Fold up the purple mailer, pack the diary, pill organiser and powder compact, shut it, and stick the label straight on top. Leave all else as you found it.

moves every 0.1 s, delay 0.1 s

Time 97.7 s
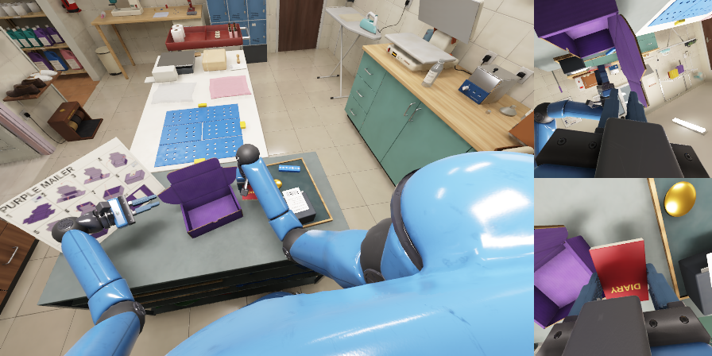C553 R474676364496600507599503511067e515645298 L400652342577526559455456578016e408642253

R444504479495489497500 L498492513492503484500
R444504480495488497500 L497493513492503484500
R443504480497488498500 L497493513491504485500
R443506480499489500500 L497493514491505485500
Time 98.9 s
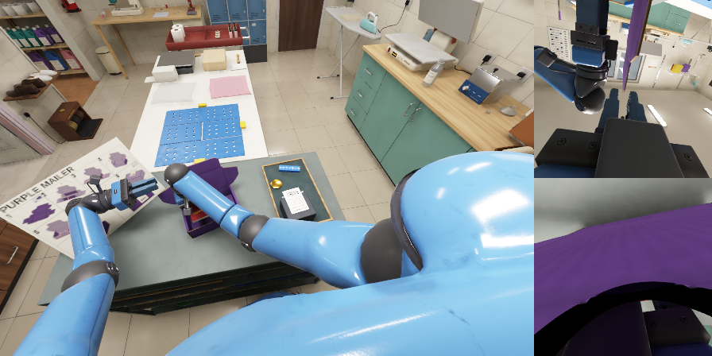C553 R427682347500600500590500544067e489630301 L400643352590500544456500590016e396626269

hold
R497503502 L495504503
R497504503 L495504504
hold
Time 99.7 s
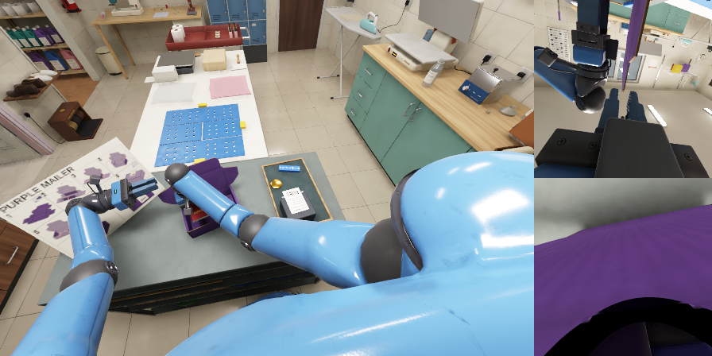C553 R427683347500600500590500544067e489630301 L400643353590500544456500590016e396625270

R496516501
R496528501
R497537501
R498536501
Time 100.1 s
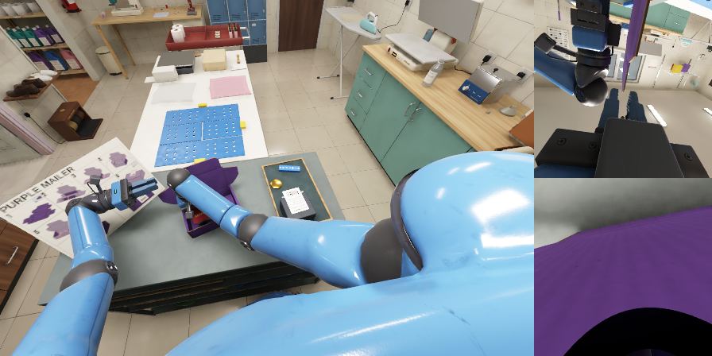C553 R427696347501600500590499544067e488629302 L400643353590500544456500590016e396625270

R497529502
R497520502
R497513502500501500510 L497504502
R497507502500501500506
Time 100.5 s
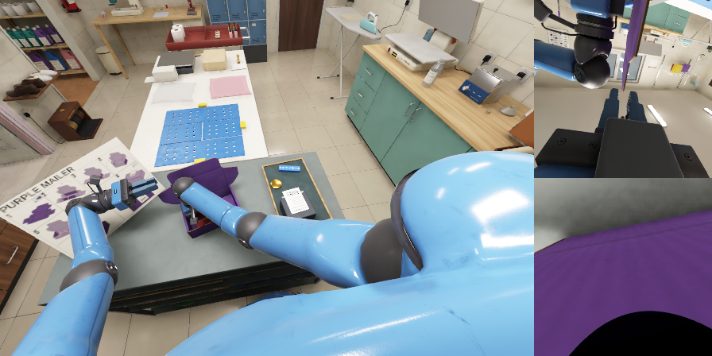C553 R427703347501600500590500544067e487628302 L400643353590500544456500590016e396625270

hold
hold
hold
hold
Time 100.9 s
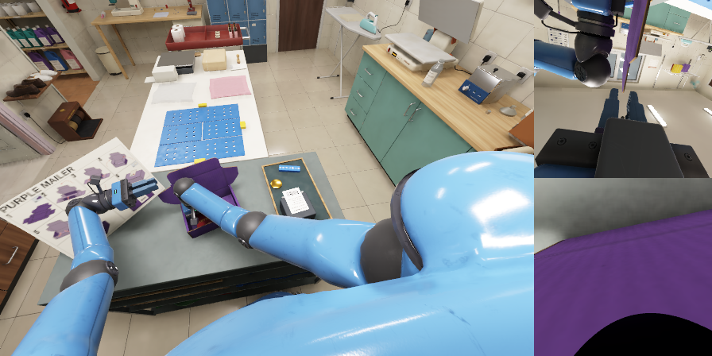C553 R427703347501600500590500543073e487628302 L400643353590500544456500590016e396625270

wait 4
R497503501
hold
hold
hold
R498484501
R498466501
R498460501
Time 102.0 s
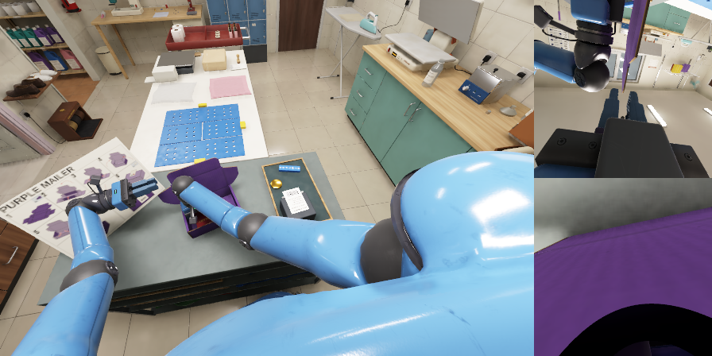C553 R427692347500600500590500543073e488630301 L400643353590500544456500590016e396625270

R502463502500499500500
R521475509500494501500
R542490517500489501477
R551496521500487502500
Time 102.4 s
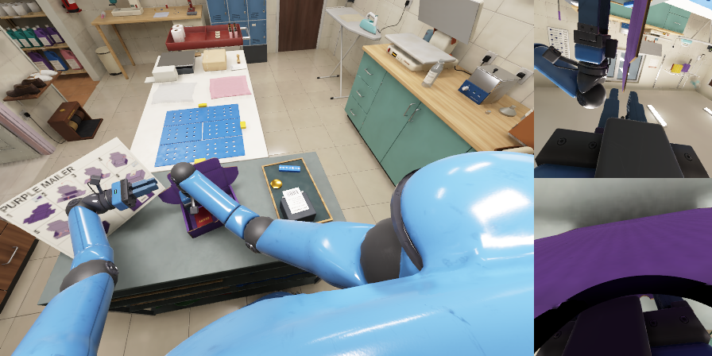C553 R437683351499600501586501551073e496635301 L400643353590500544456500590016e396625270

R552496522500486502500
R552496521501486502500
R552495521501487502500
R551495520501487501500
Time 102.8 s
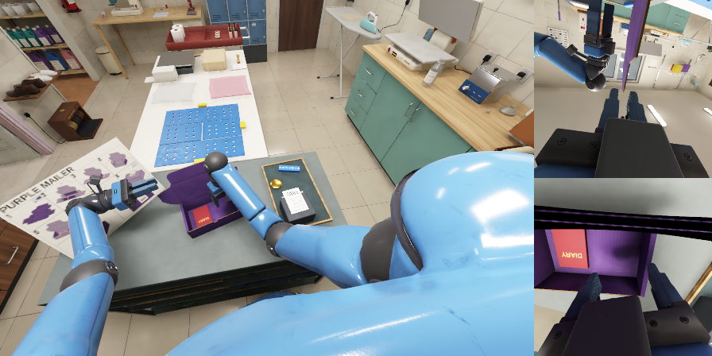C553 R463679361493600501571504570073e510642300 L400643353590500544456500590016e396625270

R550496521501487501500
R550497525501487502500
R548497529502487502500
R544499534502487502500
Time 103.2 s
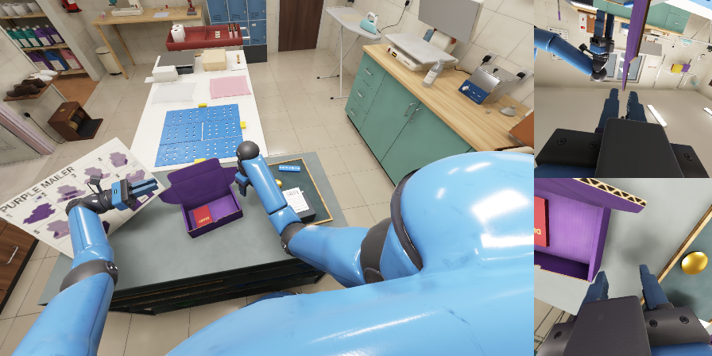C553 R485677372489599501556505583050e520644302 L400643353590500544456500590016e396625270

R541500539502487502500
R539500541502486502500
R537500542502486502500
R537500542502487502500
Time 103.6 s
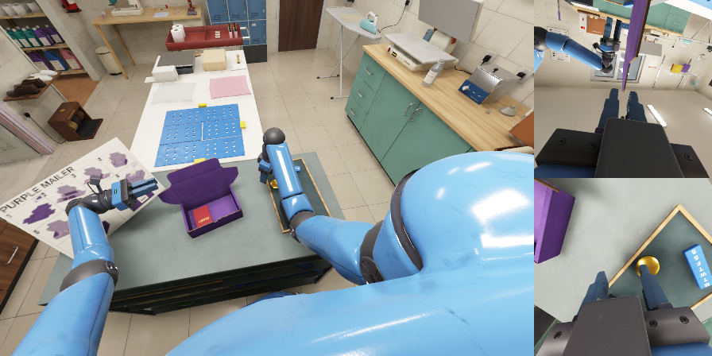C553 R504676390485599501537504593050e526640313 L400643353590500544456500590016e396625270

R538500542503487502500
R538500542503487502500
R537502541503487502500
R533512536503487502500
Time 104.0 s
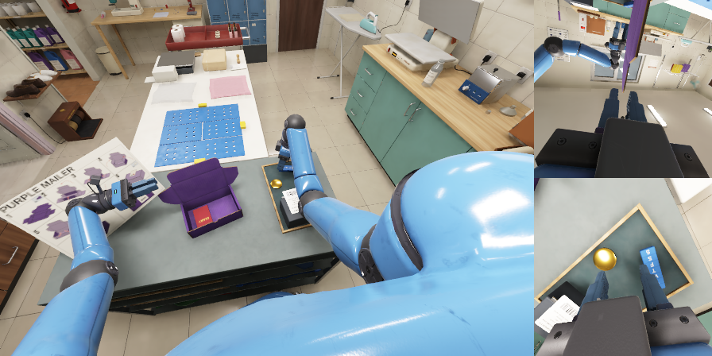C553 R519676406481598502519502598050e533630327 L400643353590500544456500590016e396625270

R525521529503488501500
R513516516503493501500
R503506505
hold
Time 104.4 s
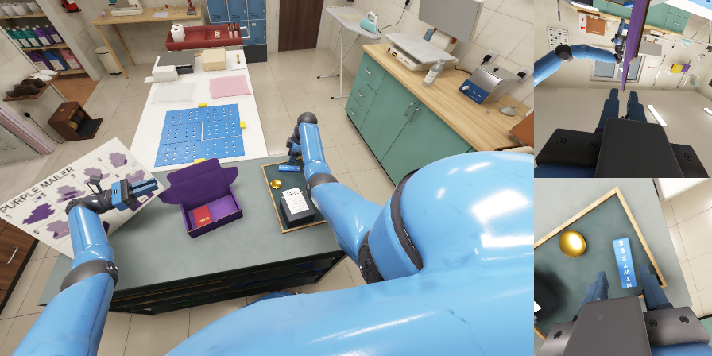C553 R527682414479598502508499600050e537625332 L400643352590500544456500590016e396625269

R497501500500500499500
hold
hold
hold
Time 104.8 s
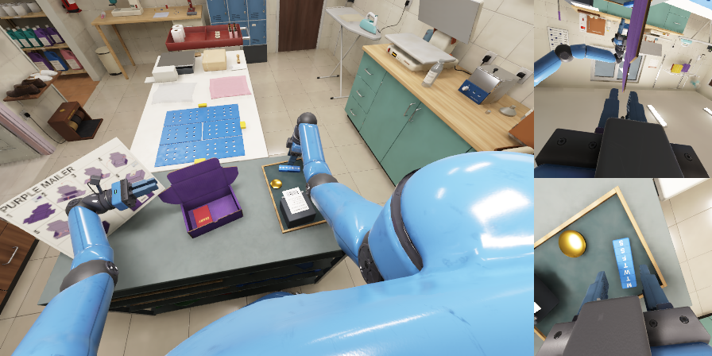C553 R526682414480598502508499600050e537624333 L400643353590500544456500590016e396625270

hold
hold
R499500500
hold
R499501501
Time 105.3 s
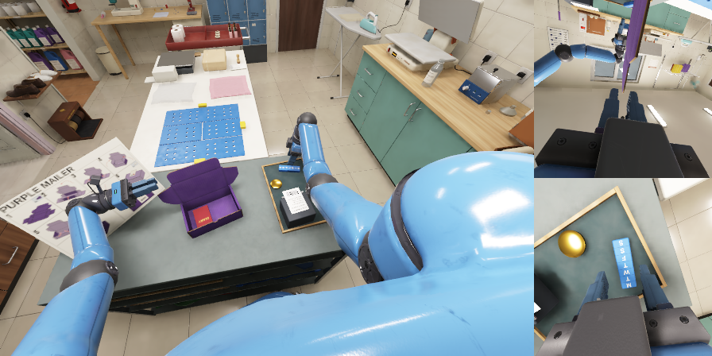C553 R527682414480598502508499600050e537625333 L400643353590500544456500590016e396625270

hold
hold
R499521502
R500539503499500500500
R500540503
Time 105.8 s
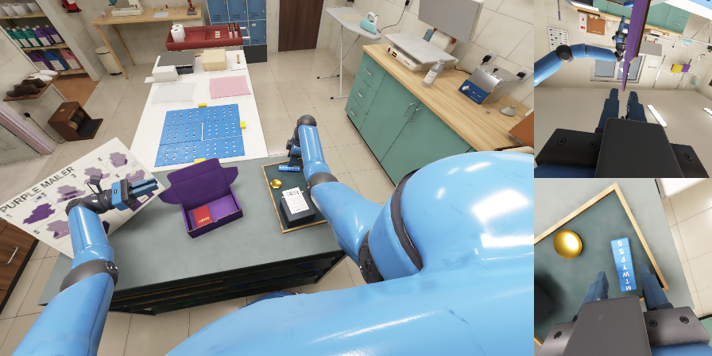C553 R527690415479598502508500600050e537623335 L400643353590500544456500590016e396625270

R499532502
R499522501
R499514500
R498507500
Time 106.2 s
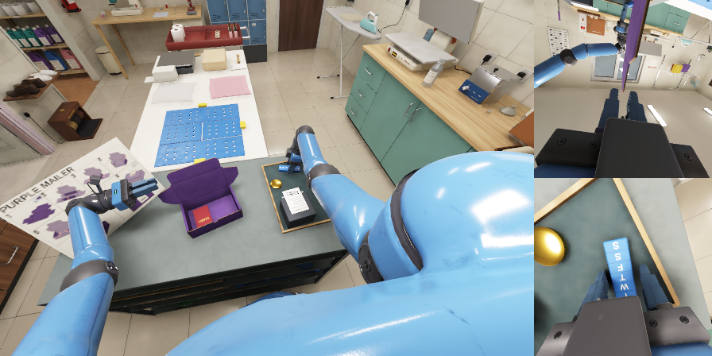C553 R527701415479598501508500600050e537618338 L400643353590500544456500590016e396625270

R498503500
hold
R499501501500500500479
hold
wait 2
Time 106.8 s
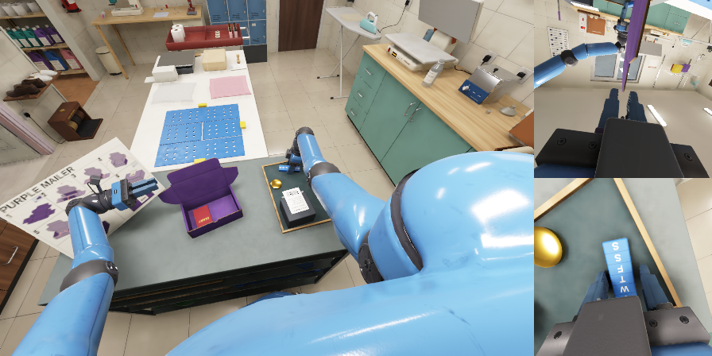C553 R527701415479598502508500600050e537618338 L400643353590500544456500590016e396625270

hold
hold
hold
hold
R499501500500500500495
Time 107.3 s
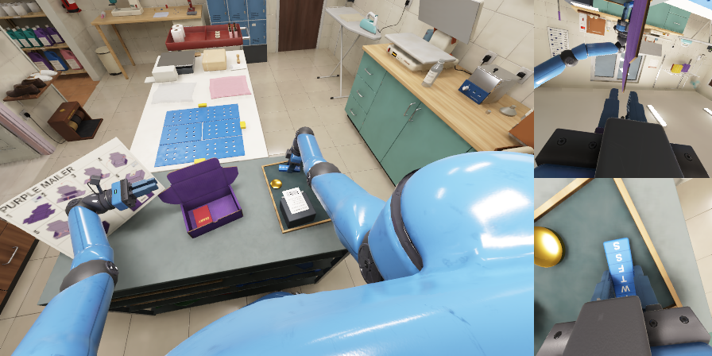C553 R527700415479598502508500600033e537618338 L400643353590500544456500590016e396625270

hold
hold
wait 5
R499487500
R498471500
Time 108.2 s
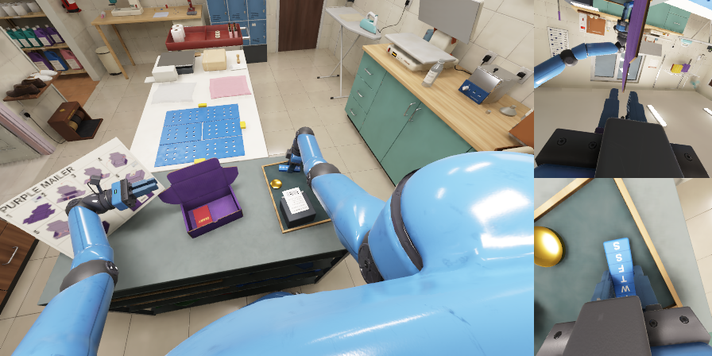C553 R527700415479598502508500600033e537620336 L400643353590500544456500590016e396625270

R497458499499506499500
R495451496499512499500
R484459484499515499500
R472472472499515499500
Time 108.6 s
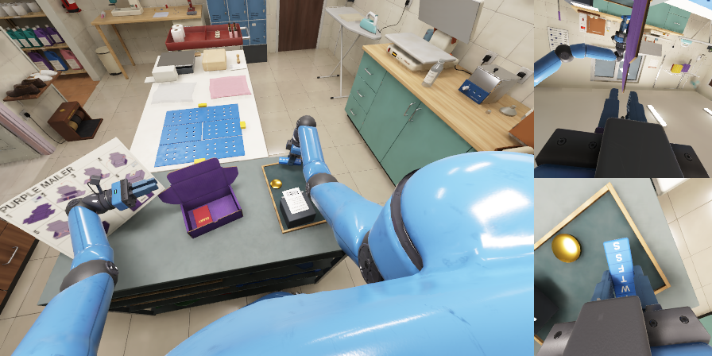C553 R525680413481598504520500598033e536628329 L400643353590500544456500590016e396625270

R465487464499515499500
R462497461499515499500
R460502460499515499500
R460503459499515500500
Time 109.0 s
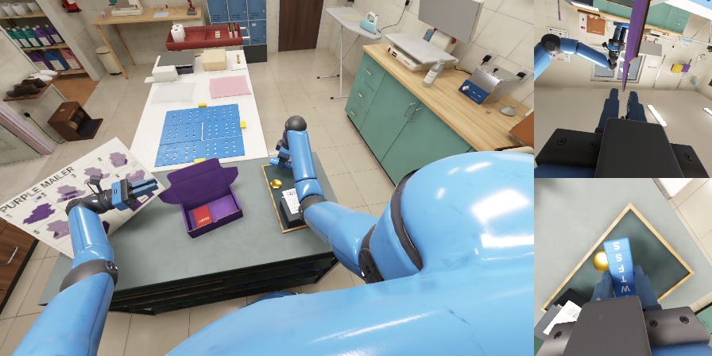C553 R509675395484598509545499589033e529639314 L400643353590500544456500590016e396625270

R461503459499515500500
R461503460500514500500
R460503461500514500500
R458503463500515501500
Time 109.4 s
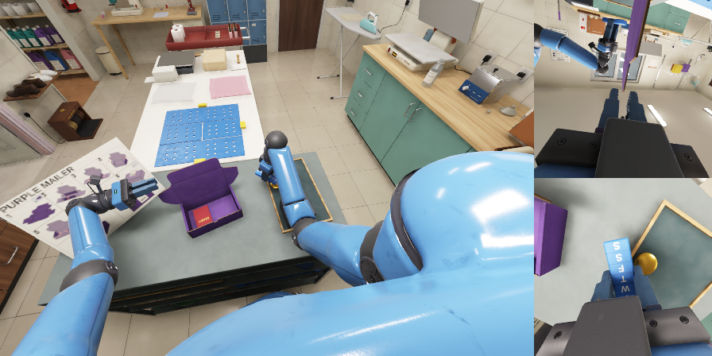C553 R494675378486598512562499579033e525646300 L400643353590500544456500590016e396625270

R455504468500515501500
R452505473500515500500
R448505479500515501500
R447507484500515501500
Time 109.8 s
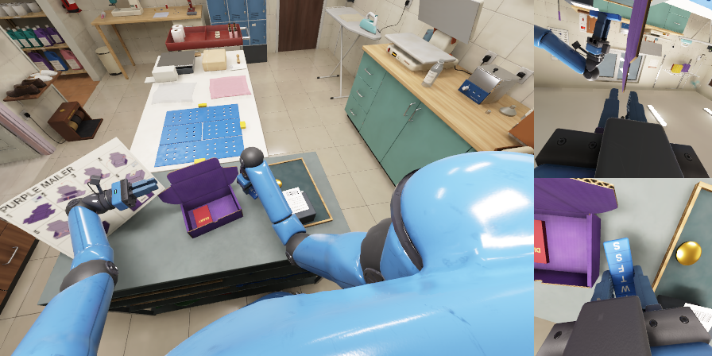C553 R474676365489598516578499562033e518647294 L400643353590500544456500590016e396625270

R448514489500515501500
R453519493500514501500
R471514497501508501500
R490506500
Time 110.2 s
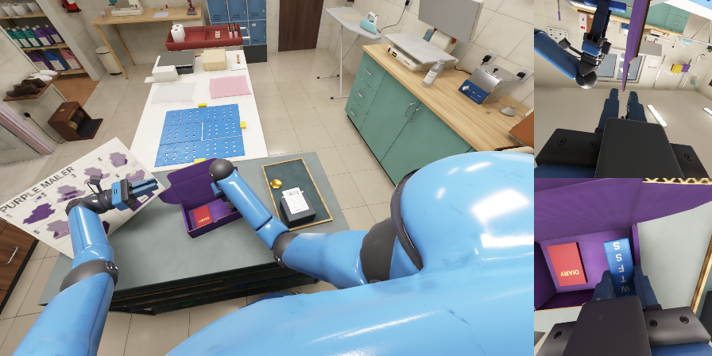C553 R453682359492598519590499544033e510644294 L400643353590500544456500590016e396625270

hold
hold
hold
hold
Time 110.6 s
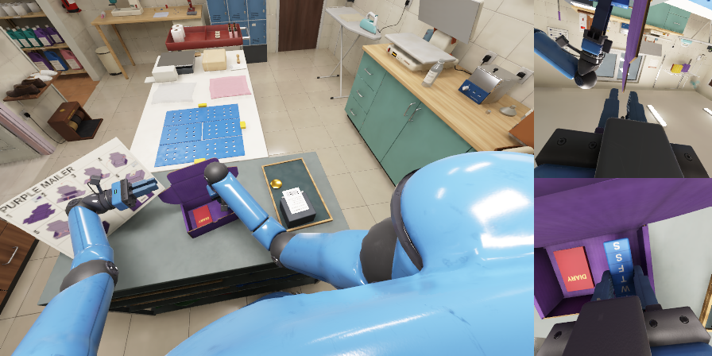C553 R453682360491598519590500544033e509645294 L400643353590500544456500590016e396625270

R497502502
hold
R498502502
hold
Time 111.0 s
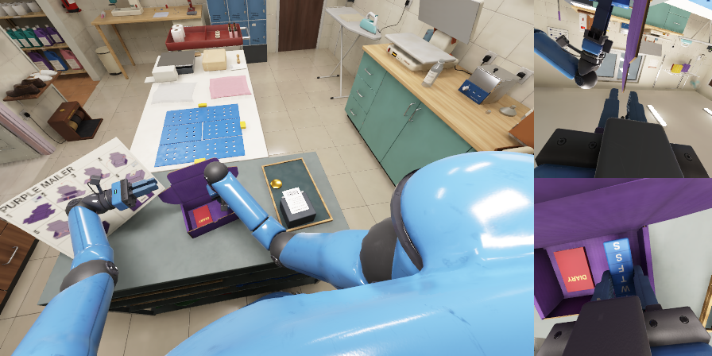C553 R453682360491598519590500544033e510644294 L400643353590500544456500590016e396625270

hold
hold
R499509501
R499517500499501500500
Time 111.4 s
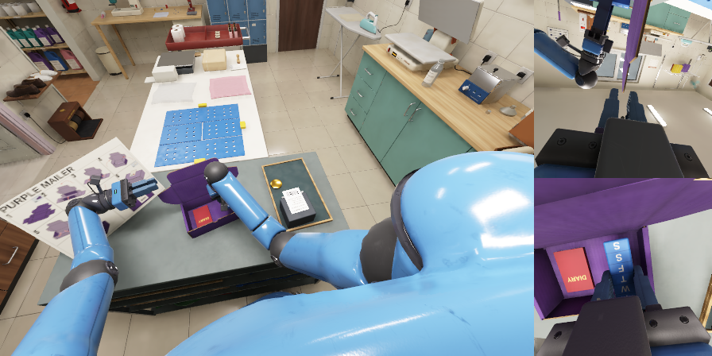C553 R452682360491598519590500544033e510645294 L400643353590500544456500590016e396625270

R499528500
R498536501
R498535501
R499529501
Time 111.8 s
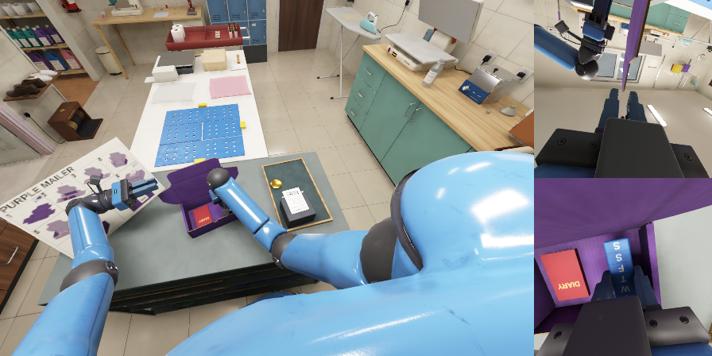C553 R453695360491598518590500543033e511645293 L400643353590500544456500590016e396625270

R499520501
R498512500500500500510
R498506500500500500506
hold
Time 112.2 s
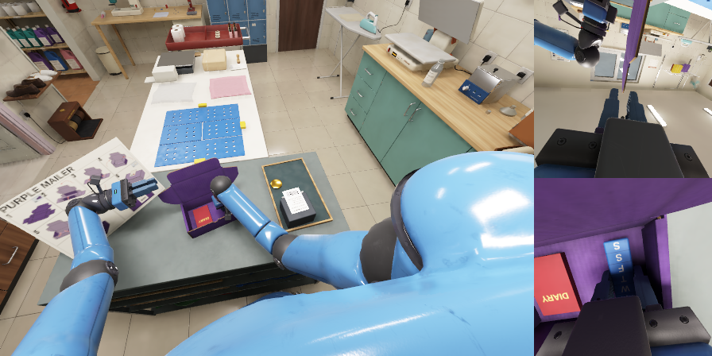C553 R453702360491598518590500543040e511646293 L400643353590500544456500590016e396625270

hold
hold
hold
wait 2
R499484501
